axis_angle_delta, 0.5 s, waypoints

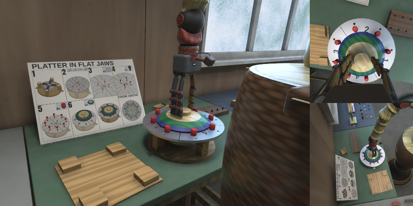R 459 17 964, -1 0 -100, 34 -94 0, 68. Camera -98 412 1202, 85 -43 -32, -44 -90 3

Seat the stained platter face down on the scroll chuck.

position: -0.6 -0.1 4.0; rotation: 0.70 -0.63 0.34 0.7; gripper: 9.0
